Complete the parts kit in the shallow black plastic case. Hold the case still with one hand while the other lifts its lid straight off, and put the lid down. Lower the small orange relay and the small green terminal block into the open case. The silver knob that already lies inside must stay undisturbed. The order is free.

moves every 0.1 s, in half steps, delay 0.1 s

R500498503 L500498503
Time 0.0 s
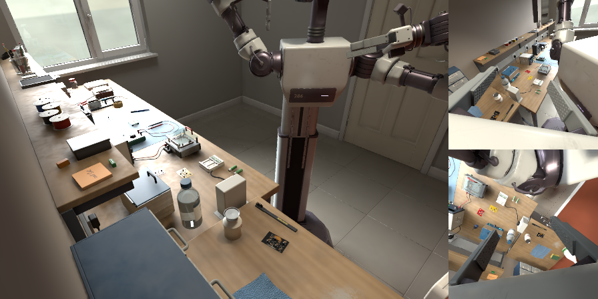C532 R521539502500600500599500490104e489505555 L592552459406525522531540587104e692587448

R499500498501504494500e487504490
R496500491503508488500e468512474
R490500480506514478500e443526458 L500500503
R484500469509522468500e432536449
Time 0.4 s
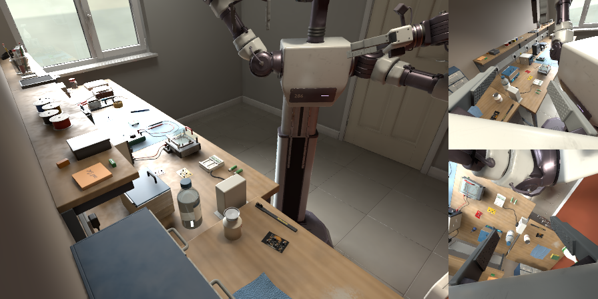C532 R521539500505600501599495486104e486506553 L592551460406524522531540587104e692587448

R482500463510526463500
R482500463510528460500
R484500465511528462500
R485498466510530463500e472524486
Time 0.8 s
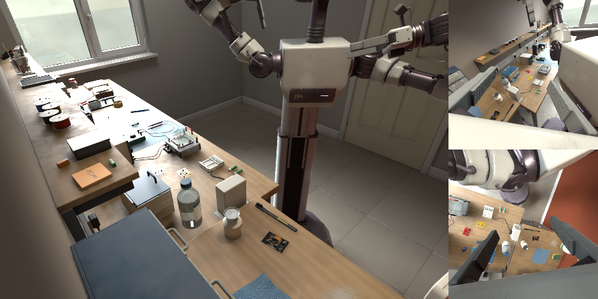C532 R517540492531595504591472468104e474513546 L591552459406525522531539587104e692587448

R484500465511532464500e478520491
R482500463509532466500e481520494
R479502458509532466500e480518490
R475502456509534466500e485514494
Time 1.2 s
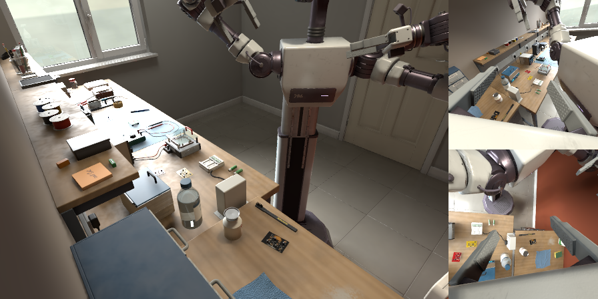C532 R513540485554584502572454448104e469518544 L592552460406525522531540587104e692587448

R469502456508536464500e492506499
R468504457506536465500e502500509
R465506456506536468500e508494511
R462508453506536468500e509492508
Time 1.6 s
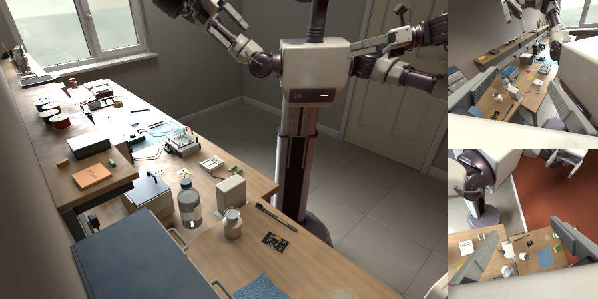C532 R507541476572568491545443431104e466521544 L591552459406525522531539587104e692587448

R460510450504538469500e510488503
R454516449502540469500e512486503
R453518450500540473500e512488503
R451520452500540473500
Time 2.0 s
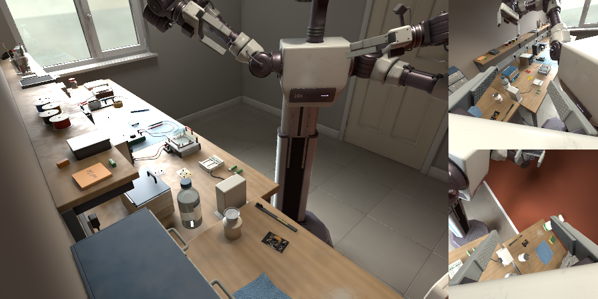C532 R498544465581552472512439422104e468519546 L591552459406525522531540587104e692587448

R450522453498542474500
R448524454498544474500
R445524456496544475500
R443526458496544475500
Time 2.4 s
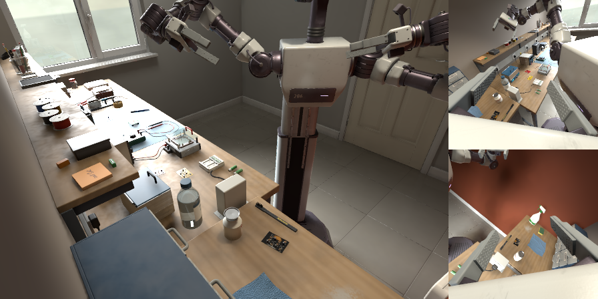C532 R487548456578537449479438424104e469518547 L591552459406525522531539587104e692587448

R443528458496544478500
R442530459496544478500
R441530462494544479500
R441530464494544479500e495504496
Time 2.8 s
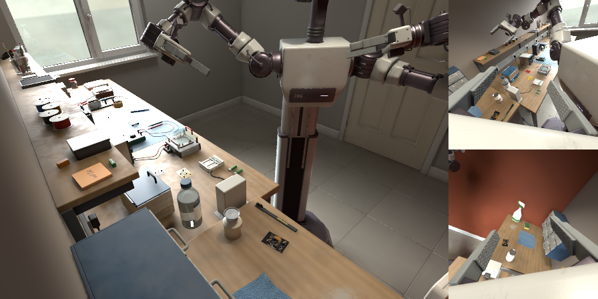C532 R475554447564523426448442437104e469519548 L591552459406525522531540587104e692587448

R440530467494546479500e495504494
R439532468494546479500
R437534470494546479500
R436534471494546479500
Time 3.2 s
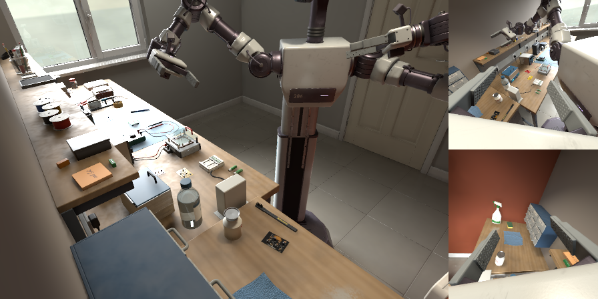C532 R464560441544513411427448456104e468520548 L591552459406525522531540587104e692587448

R436534475494546479500
R436536478496546481500
R438536481494544482500
R438536484494546482500e477526482
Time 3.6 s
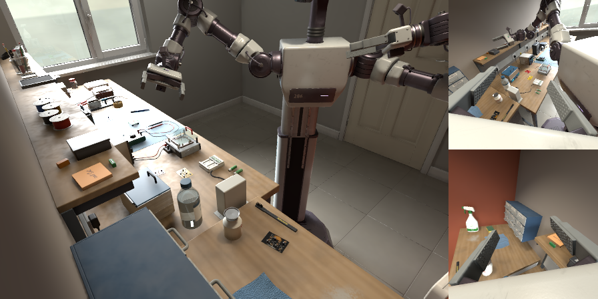C532 R449568435512505401409460487104e464524547 L591552459406525522531539587104e692587448

R438538487493546480500e476528481
R437538490493546480500
R438540491494546482500
R439538496494548482500
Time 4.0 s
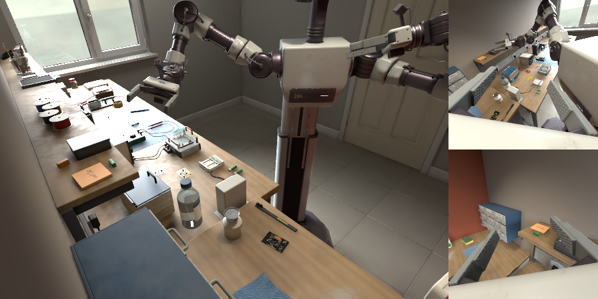C532 R436576432482500402405472517104e460530544 L591552459406525522531539587104e692587448

R440540500494548482500
R442540503492548483500
R445540506492546483500
R447540510492546483500
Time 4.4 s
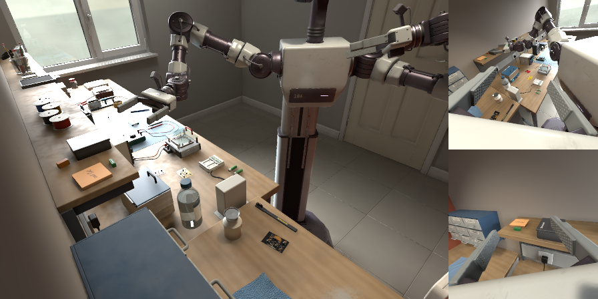C532 R424584432452500412413485548104e454540541 L591552459406525522531539587104e692587448

R450538513492546483500
R455538516492544483500
R464530515495536486500
R475522514496526491500
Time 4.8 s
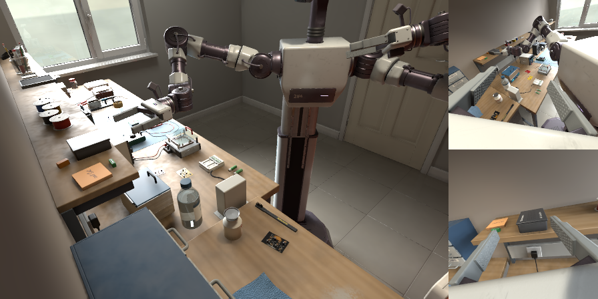C532 R414593434428503431430497572104e449552537 L591552459406525522531539587104e692587448

R489510508496516495500
R498504507
R501498504500502500500
R502496503
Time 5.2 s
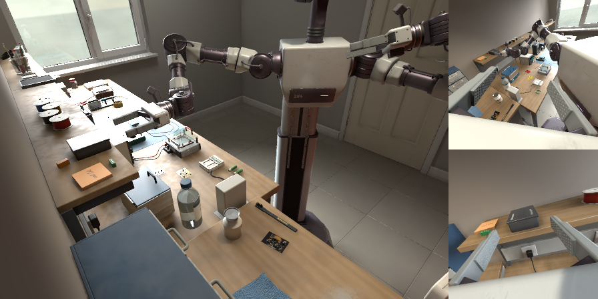C532 R411595435422504438438500578104e447559536 L591552459406525522531539587104e692587448

hold
hold
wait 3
R505496504
hold
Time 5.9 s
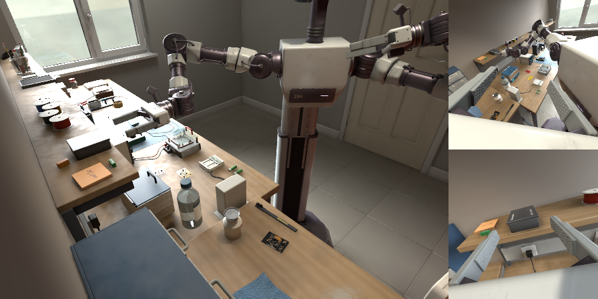C532 R411595435422505438438500578104e447558536 L591552459406525522531539587104e692587448

hold
hold
R490506490
R476516478
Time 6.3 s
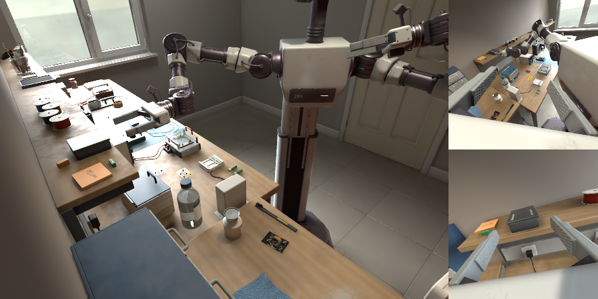C532 R412595435422505438438500578104e447558536 L591552459406525522531539587104e692587448

R463524468500498500500
R457524462
R453516460
R450506460
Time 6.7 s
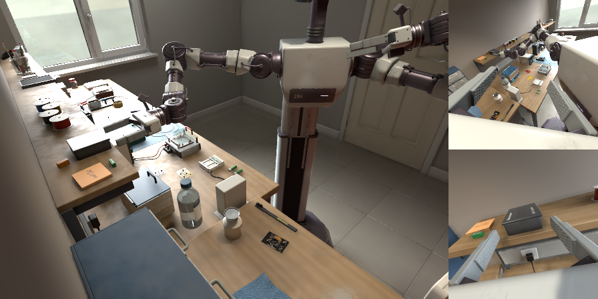C532 R403600428422505437437500578104e445566534 L591552459406525522531539587104e692587448

R453500460
R454500462
R464498469
R473496478
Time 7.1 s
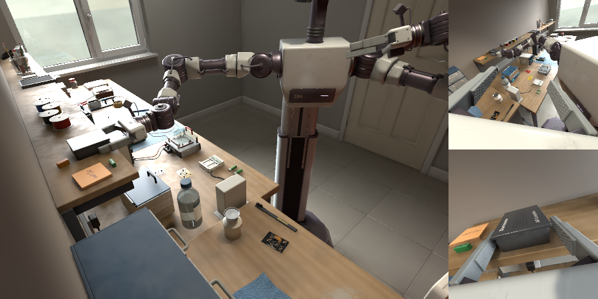C532 R393601420422505437437500578104e445577531 L591552459406525522531540587104e693587448

R487496490
hold
hold
hold
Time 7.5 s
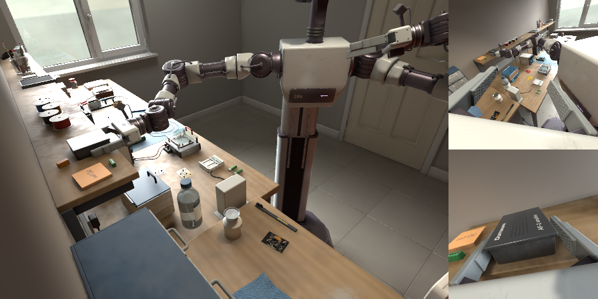C532 R390601418422505437437500578104e445582529 L591552459406525522531539587104e693587448

hold
R504498502500500500466
hold
R502496503
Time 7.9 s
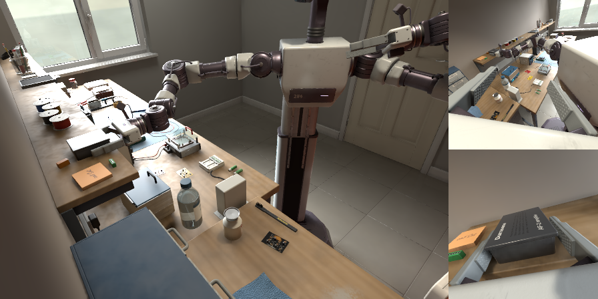C532 R391601418422505437437500578098e445582529 L591552459406525522531539587104e692587448

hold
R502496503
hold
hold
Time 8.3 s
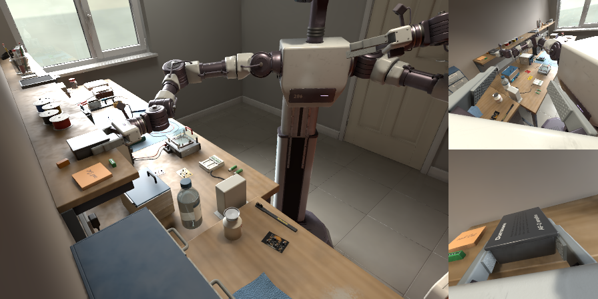C532 R391601418422505437437500578082e445582529 L591552459406525522531539587104e692587448

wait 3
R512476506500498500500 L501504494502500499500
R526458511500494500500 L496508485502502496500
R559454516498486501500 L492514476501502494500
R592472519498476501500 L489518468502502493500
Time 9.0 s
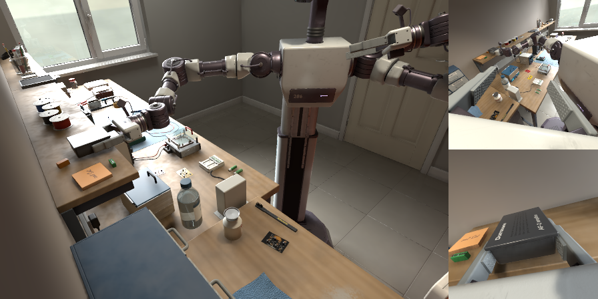C532 R392598418423505436436500577081e445578530 L591552458406525523531539587104e692587447

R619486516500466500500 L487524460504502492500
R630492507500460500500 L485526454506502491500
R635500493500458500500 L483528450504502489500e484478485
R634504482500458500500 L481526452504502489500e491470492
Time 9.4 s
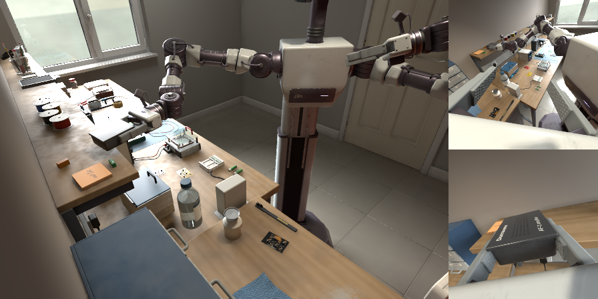C532 R413594420438505422422500562082e446561535 L587557450408530526535534587104e688585445

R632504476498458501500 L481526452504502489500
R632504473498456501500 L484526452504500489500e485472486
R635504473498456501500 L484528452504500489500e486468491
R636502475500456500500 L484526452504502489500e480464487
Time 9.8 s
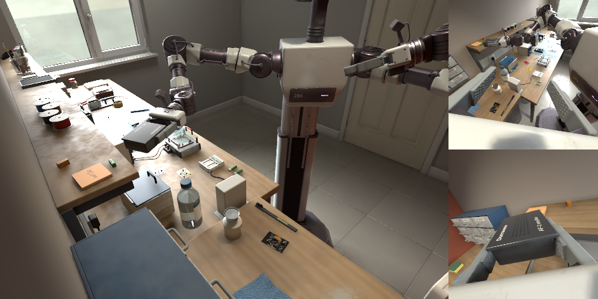C532 R435595416459505409409500541082e446561535 L584562441411535528539529587104e686580442

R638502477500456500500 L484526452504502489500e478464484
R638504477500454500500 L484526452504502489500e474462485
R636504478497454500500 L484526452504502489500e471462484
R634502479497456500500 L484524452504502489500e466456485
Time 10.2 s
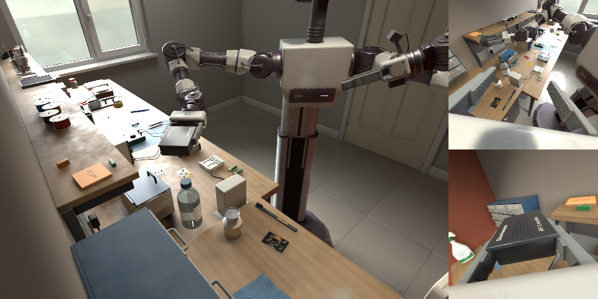C532 R465597410490505401400500510081e445567534 L579568430415542531543522587104e681573440

R636502481498456501500 L482526453504502489500e468454487
R638502481500456500500 L483526450504500489500e463452488
R635504483500456500500 L484526452504500489500e456450488
R634504485500456500500 L484526452504502489500e445450486
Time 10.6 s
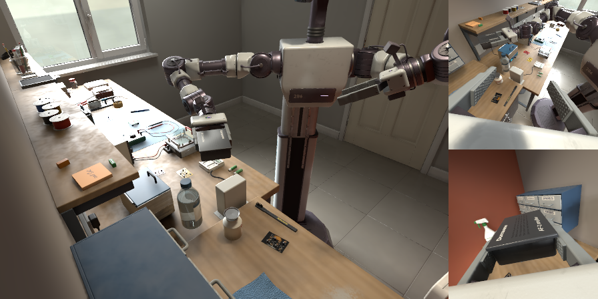C532 R490598405520505402402500480081e445581529 L575573420418547534546516587104e675564438

R634504485498456501500 L482526453504502489500e438450487
R636502485500456500500 L482526453504502489500e429448488
R633502487500456500500 L482526453504502489500e420450490
R634502489500456500500 L484528452504502489500
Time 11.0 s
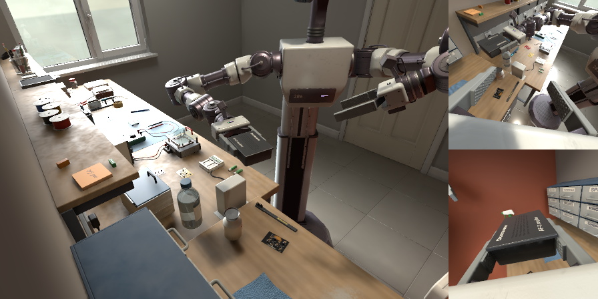C532 R513599402544505410410500456081e448599518 L572578411422551537548510587104e664554435

R634504489499456498500 L482526453503502490500
R634504489499456498500 L484524455503502490500
R630504490500458500500 L487520462504502492500
R624502492498458501500 L491516472502500493500
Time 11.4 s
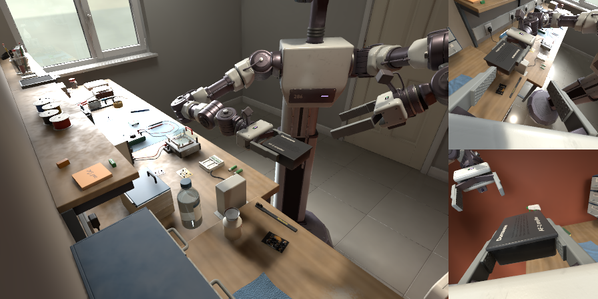C532 R541601398570504429429501430081e456611500 L567584400427555541551504586104e645546434

R604500495498466501500 L496512481501500494500
R576500498498476501500 L499508488500500497500
R540498500500488500500
hold
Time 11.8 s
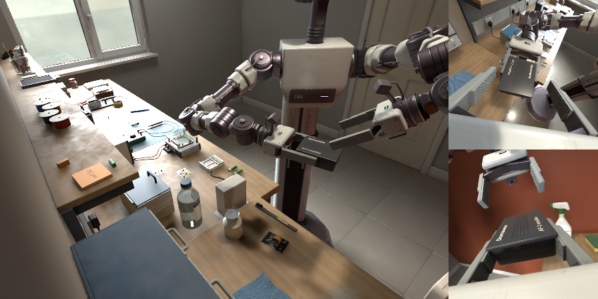C532 R560601396584504446446500416081e466615484 L565587394430557542551500586104e634546434

hold
hold
hold
hold
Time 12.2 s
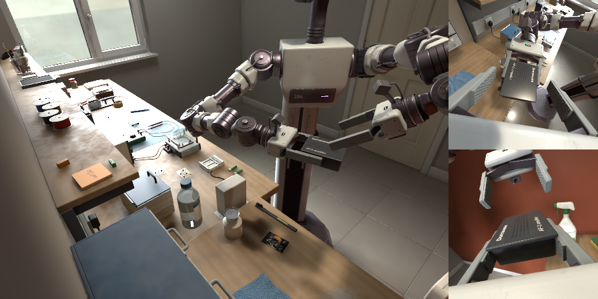C532 R563601396586504449449500414081e466615483 L565587394430557542551500586104e634546434

R504498502 L504500505
L506500508
hold
L504498509500500500500
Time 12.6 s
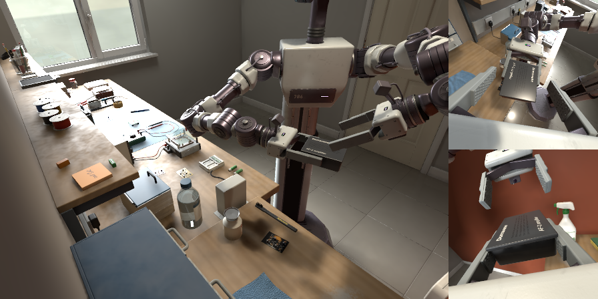C532 R563602396586504449449500414081e466615483 L565587394430557542551500586104e634546434

hold
hold
hold
R502498503498500497500 L494516509
R502498503496500495500 L485530514
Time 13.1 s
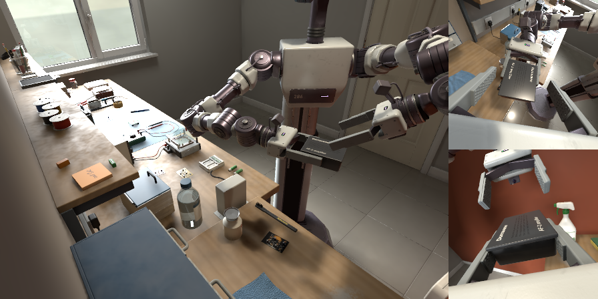C532 R563601396586504449449500414081e466615483 L565587395430557542551500586104e635546434

R502498503496500495500 L484538515e487528490
R501496502496500495500 L487534512500500500496e488524491
L491530512e492522493
L497526510
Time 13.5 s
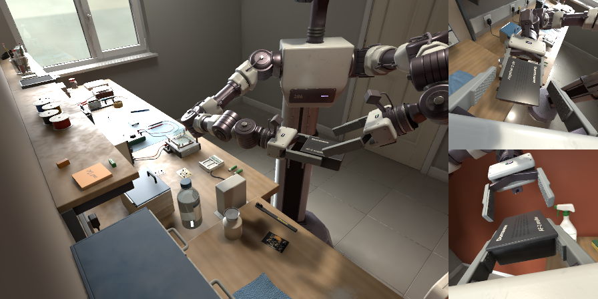C532 R563601396586501449449500414081e467616484 L562593396430557542551500586103e635549433

L500514507
hold
hold
L504498505500500500474
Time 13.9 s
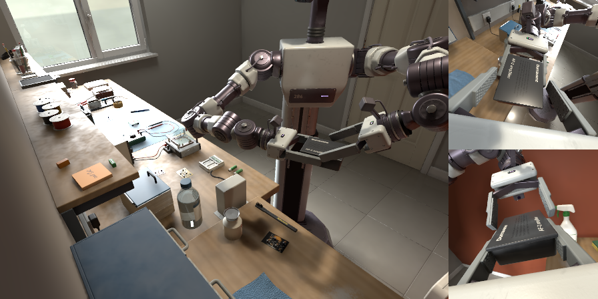C532 R563601396586500449449500414081e467617484 L561597397430557542551500586100e635552432

hold
hold
hold
hold
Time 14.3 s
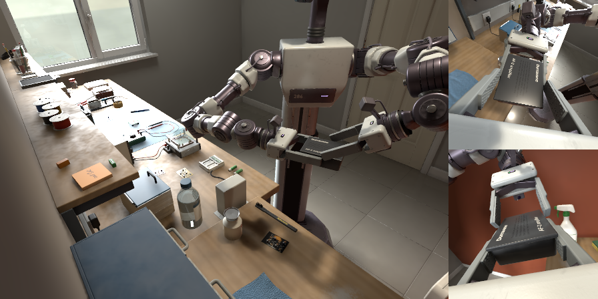C532 R562601396586500449449500414081e467617484 L561597397430558542551500586086e635552432

hold
hold
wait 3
L503498508
hold
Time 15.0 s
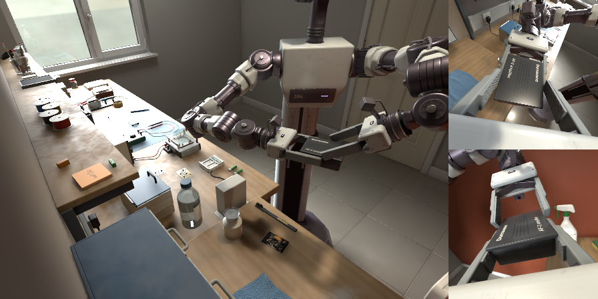C532 R563601396586500449449500414081e467617484 L561597397430558542551500586085e635552432

hold
L502498506
hold
hold
L502492506
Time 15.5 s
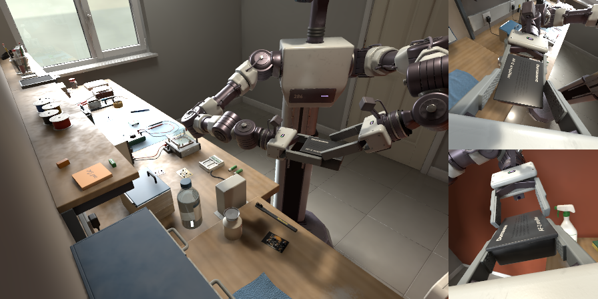C532 R563601396586500449449500414081e467617484 L561597397430558542551500586085e635552432

L502486506
L502480506
L503476508
L503474508
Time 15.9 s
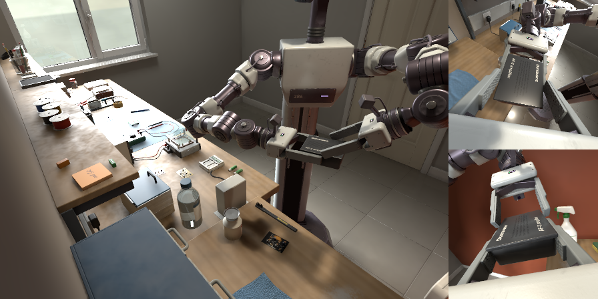C532 R562600396586499449449500414081e467617484 L561596397430558542551500586085e635550432

L504480505
L504492505
hold
hold
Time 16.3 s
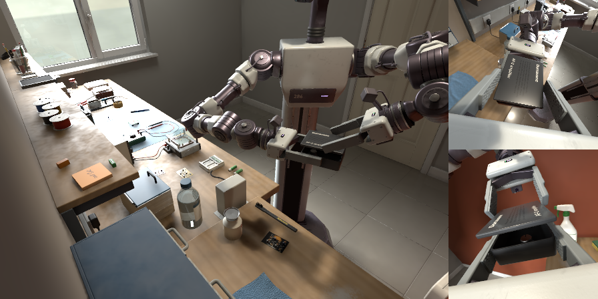C532 R562602396586500449449500414081e467617484 L561592397430558542551500586085e634549433

R476496505500510500500 L514492499
R446494508500520500500 L524486492500498500500
R410492513500530500500 L534488485498494501500
R391490514500536500500 L532498486500488500500
R379490516500540500500 L525520486500480500500
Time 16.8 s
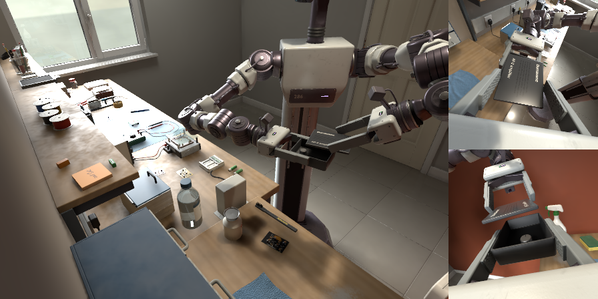C532 R556601397581500442442500419081e462615492 L564591395430557542551500586085e636547433

R381490514500542500500 L514540492500476500500
R380490513500542500500 L510552493500474500500
R380490513498542501500 L508552494500472500500
R378490514498542501500 L505550494500472500500
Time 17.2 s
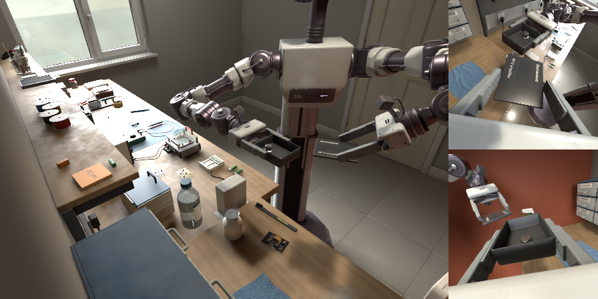C532 R528599400560501420420501440081e452608511 L567597392424558530537500593085e647555432

R376492518499542498500 L505550494498472501500
R374490519499542498500 L505550494498472501500
R372492519500542500500 L505552494500472500500
R372490519498544501500 L506552491500472500500
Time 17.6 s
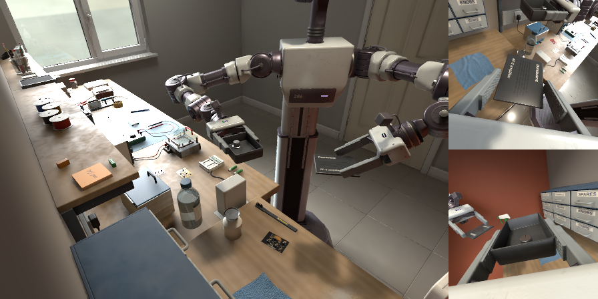C532 R504598403535500406406501465081e446594525 L568607390420558515518500598085e661571432

R371492522500544500500 L506552491500472500500
R372492523500542500500 L507550490500472503500
R371490525498544501500e502430509 L507550492500472503500
R371490525498544501500e504458509 L508550494500472500500
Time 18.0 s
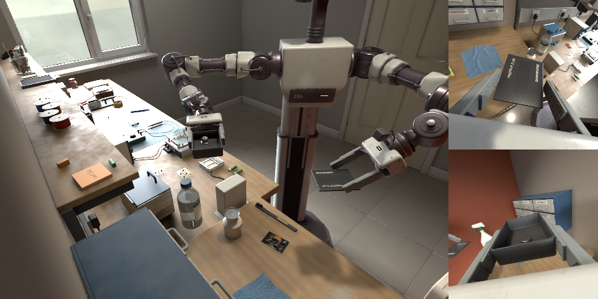C532 R479596407508501400400500492081e445572531 L568618387418558499499500600085e669582434

R369490526500544500500 L508550494500472500500
R370490527500542500500 L507552492500472500500
R370490530500544500500 L508552491500472500500
R370492530498544501500 L508552491500472500500
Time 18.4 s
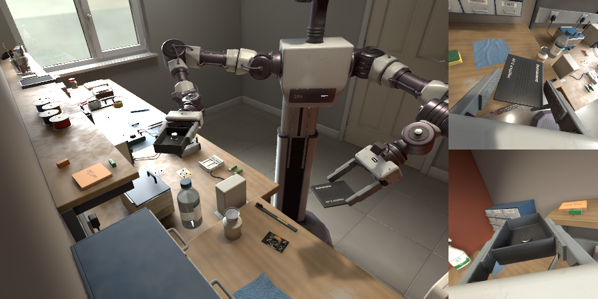C532 R454595412480501402402500520081e446562532 L570628385420558484480500598085e674592437

R373490530498544501500 L510550493498472501500e505552516
R370492530500544500500 L510552493498472501500
R372492529500544500500 L510552493500472500500
R371494522500544500500 L508556491500472500500
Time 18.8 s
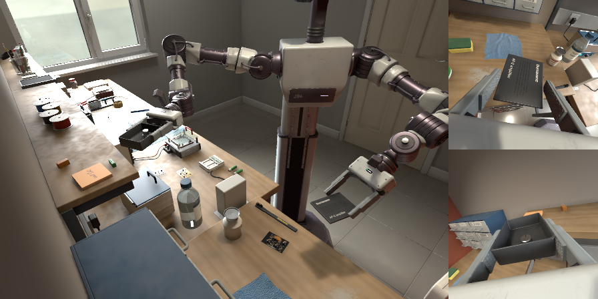C532 R429593418453500412412500547081e447559533 L571638383424557469462500592085e676602441

R371498512500542500500 L507562492500474500500
R376502498500538500500 L504568492500478500500
R387508490500534500500 L501572492500482500500
R416518491500526500500 L500570493498488501500
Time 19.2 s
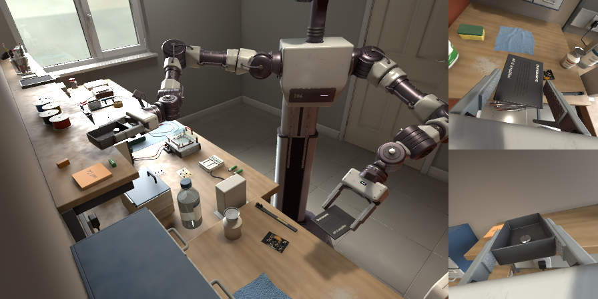C532 R404593420431500428428500569081e445565532 L572651381431558456446500584085e676610444

R449526496500516500500 L496560495498494501500
R477528500 L498544497
R493524500 L500528500
R500514503 L501514502
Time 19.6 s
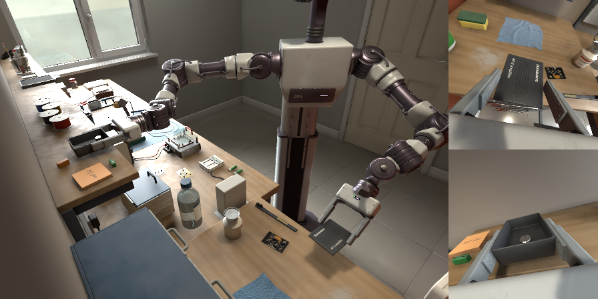C532 R391597418423500437437500577081e445582529 L571663380434557452441500581085e673618447

hold
hold
R502500503
hold
hold
